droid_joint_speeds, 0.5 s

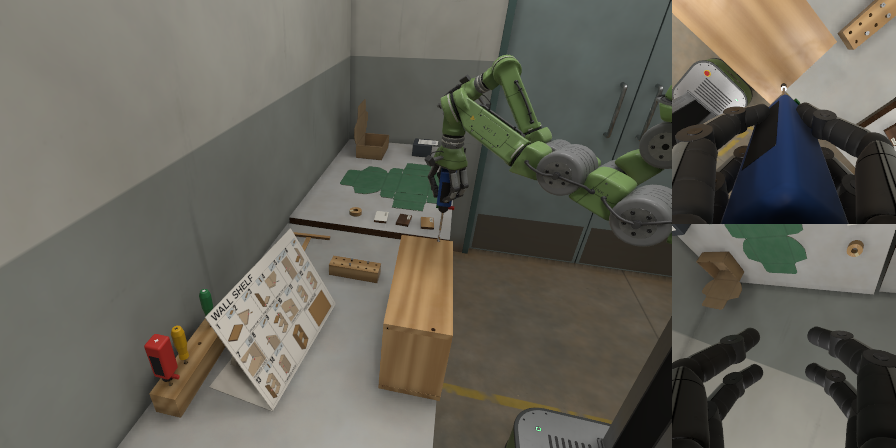R joints 35 35 49 60 34 -108 -82, 640 -591 538, 67 -47 -58, 30 88 -36, 40, tips 19 -28 146, 18 28 147, -18 28 147, -18 -28 147. L joints -33 69 23 19 59 -146 -131, 597 -147 391, -1 -1 -100, 73 -68 0, 20, tips 21 17 144, 18 -19 145, -18 -16 144, -18 17 144. Torso joints 755. Base. Camera 600 948 916, 25 -82 -51, -96 -29 -1

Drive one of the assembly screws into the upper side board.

[0.00, 0.00, 0.00, 0.00, 0.00, 0.00, 0.00, 0.68, 0.000, 0.000, 0.000, 0.000, 0.000, 0.000, 0.000, 0.000, 0.000, 0.000, 0.000, 0.000, 0.00, -0.01, 0.00, 0.01, -0.01, 0.01, 0.00, 0.96, 0.000, 0.000, 0.000, 0.000, 0.000, 0.000, 0.000, 0.000, 0.000, 0.000, 0.000, 0.000, 0.000, 0.000, 0.000, 0.000]
